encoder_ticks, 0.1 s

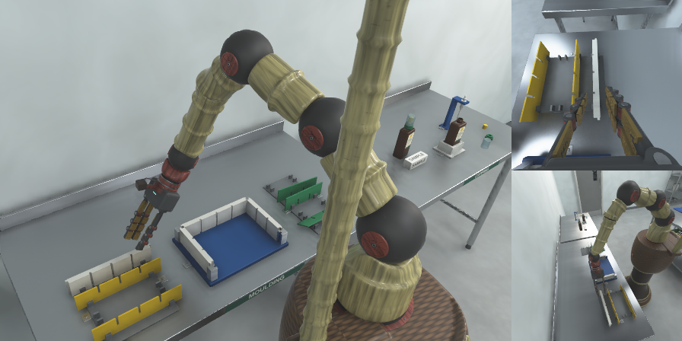R joints -21 49 12 93 65 38 43, 567 379 107, -11 56 -82, 98 19 0, 40. Torso joints 424. Base. Camera -391 543 1052, 70 -39 -59, -44 -89 6
1805,2606,2186,3105,2790,2485,2537,40,424,0,0,2048

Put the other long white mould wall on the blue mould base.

1751,2620,2185,3082,2819,2468,2564,40,424,0,0,2048
